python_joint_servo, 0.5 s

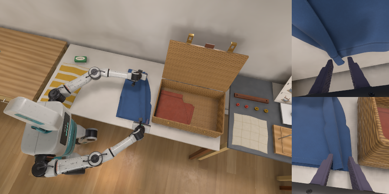R joints 87 -5 -87 28 -63 59 -50, 670 115 47, 19 64 -74, 96 -28 0, 40. L joints 97 37 -112 45 -115 71 -98, 676 560 50, 27 61 -74, -91 41 0, 40. Torso joints 215. Base. Camera 625 -345 1412, 4 44 -90, 100 -4 3
right.servo_j([1.522, -0.083, -1.517, 0.487, -1.108, 1.023, -0.874])
right.gripper.move(0.040)
left.servo_j([1.689, 0.644, -1.959, 0.784, -2.012, 1.242, -1.713])
left.gripper.move(0.040)
torso.move(0.215)
base.move(0.000, 0.000, 0.000)

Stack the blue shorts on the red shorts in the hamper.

right.servo_j([1.611, 0.137, -1.551, 0.898, -1.146, 0.990, -0.641])
left.servo_j([1.826, 0.734, -1.962, 1.039, -2.032, 1.394, -1.638])
